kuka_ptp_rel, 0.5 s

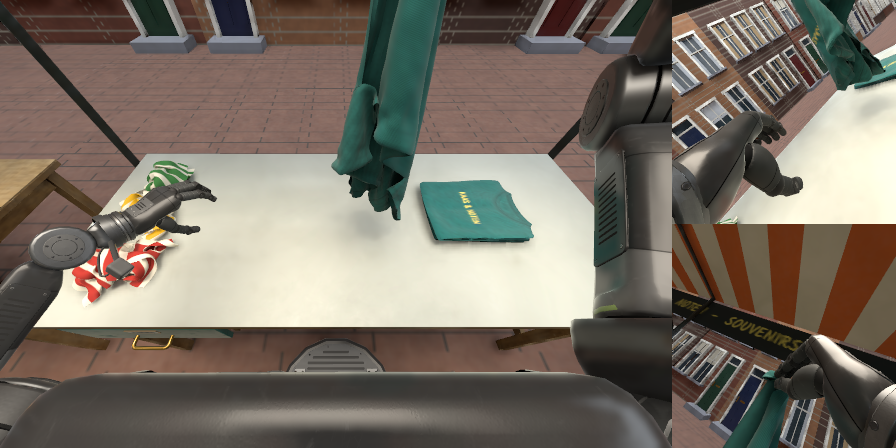R joints 103 22 -25 89 50 -59 23, 483 -94 1680, 79 55 -26, 22 15 96, 0, tips 14 40 125, 21 52 126, 4 54 127, -13 47 122, -27 49 109. L joints -25 57 23 121 97 -34 -37, 403 323 1042, 47 -32 -82, -68 46 -57, 70, tips 15 -4 124, 21 -89 125, 4 -89 125, -12 -90 121, -27 -91 109. Torso joints 382. Base. Head 0 54. Camera 65 1 1464, 59 0 -81, 0 -100 0

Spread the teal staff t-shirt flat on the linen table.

R: PTP_REL {A1 0.61, A2 -2.59, A3 -1.42, A4 -0.61, A5 -3.04, A6 0.24, A7 1.86}
L: GRIP(69.8)
SET_base({forward -2.9, left -22.6, turn_left 0.09})
